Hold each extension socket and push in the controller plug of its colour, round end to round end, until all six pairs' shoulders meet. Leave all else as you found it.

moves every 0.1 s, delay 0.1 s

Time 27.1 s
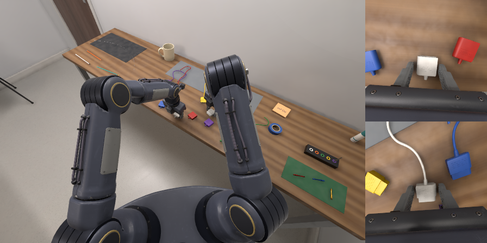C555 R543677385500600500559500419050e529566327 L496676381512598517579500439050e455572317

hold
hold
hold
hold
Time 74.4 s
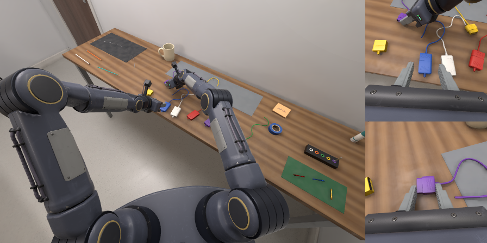C555 R480675444451567556575500566037e532606342 L474657387536570562587500450049e426559304

R509458494
R511451493499498500500
R512444493499497500500e508462491
R513445492499496500500e507465489
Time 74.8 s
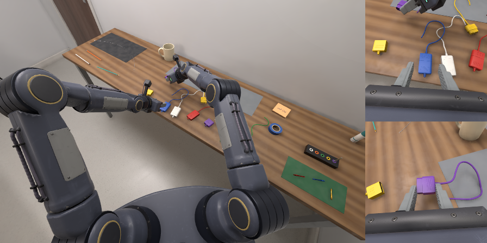C555 R483660442451566556575500566037e536592340 L474657387536570562587500450049e426559304

R512445492500497500500e508468489
R512446492500497500500
R516447491500496500500
R521451488500496500500
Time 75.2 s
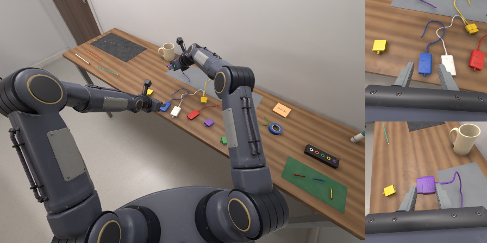C555 R488637440448567553572500570037e540577335 L474657387536570562587500450049e426559304

R531463483500497500500
R540475477500497500500
R546488474500496500500
R550494473500496500500
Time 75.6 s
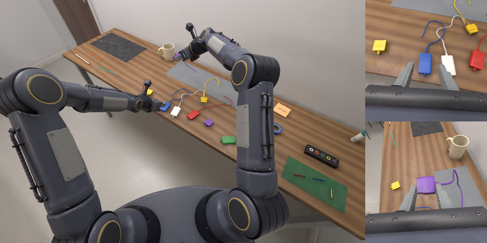C555 R498622435446567551569500572037e550565329 L474657387536570562587500450049e426559304

R548498473500496500500
R548498473500496500500 L500499499
R548498473499496500500
R548498473499496500500
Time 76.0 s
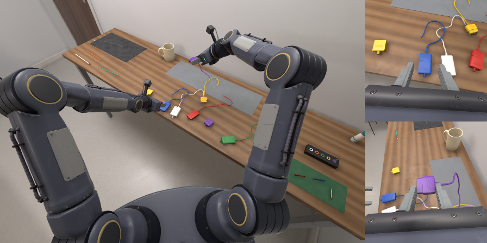C555 R518620424443566549565500576037e566557320 L474657387536570562587500450049e426559304

R548497473500497500500
R549497473500497500500
R549497473500496500500e520494482
R548498473500496500500
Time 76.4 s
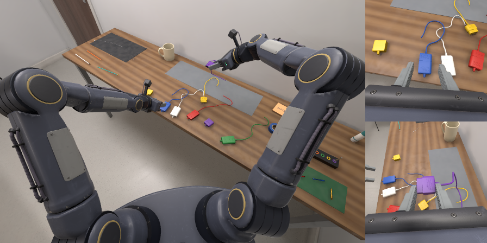C555 R541619411441567545561500579037e578553311 L474657387536570562587500450049e426559304

R549498473500496500500
R549499472500496500500
R545504472500497500500
R539513471499497500500
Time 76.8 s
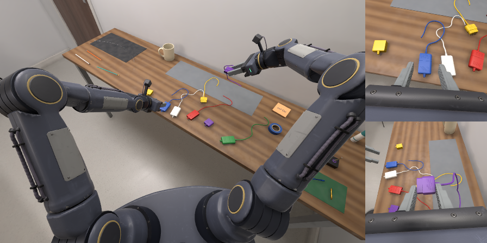C555 R561619401438566542556500583037e586551303 L474657387536570562587500450049e426559304

R522528473499496500500
R506541476500496500500
R493548480500497499500
R489550483500497499500
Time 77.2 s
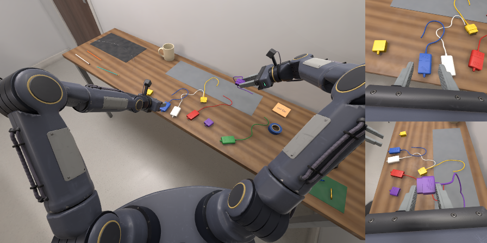C555 R572630390436566539552500586037e591553301 L474657387536570562587500450049e426559304

R486550484500496500500
R486550483500496500500
R487550484500497500500
R488549485500497500500
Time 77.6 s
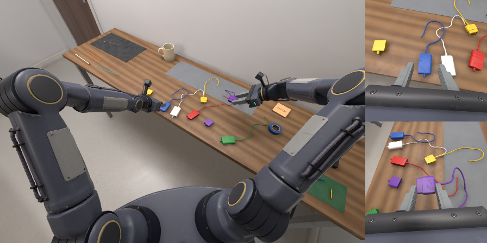C555 R567651383434567535547500588037e596560305 L474657387536570562587500450049e426559304

R490545488500497500500
R493537492500498499500e506522514
R496526495e503516511
R497516496500500500513e502511507
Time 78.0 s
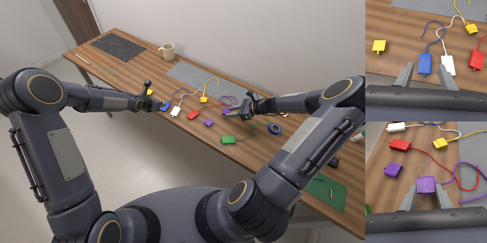C555 R563668379433566533544500590037e600570310 L474657387535570562587500450049e426559304

R499507497
hold
hold
hold
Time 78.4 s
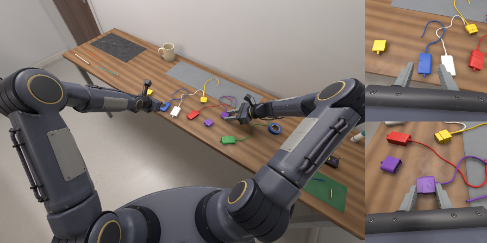C555 R562675378433567533544500590037e601573312 L474657387535570562587500450049e426559304

hold
hold
hold
hold
hold
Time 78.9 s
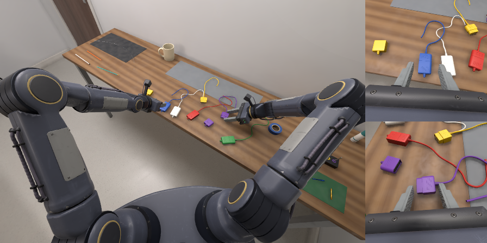C555 R562675378433567533544500590050e601573312 L474657387535570562587500450049e426559304

R499499500 L499499499
L498500499
R499499500
hold
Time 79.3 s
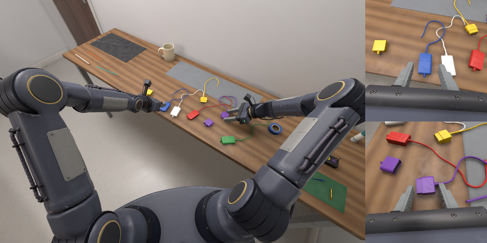C555 R562675378433567533544500590050e601573312 L473657387535570562587500450049e426559304

hold
hold
R500488499 L511500495499502500500
R500479499 L524502491498504501500
R499476499498504498500 L539504486498506502500
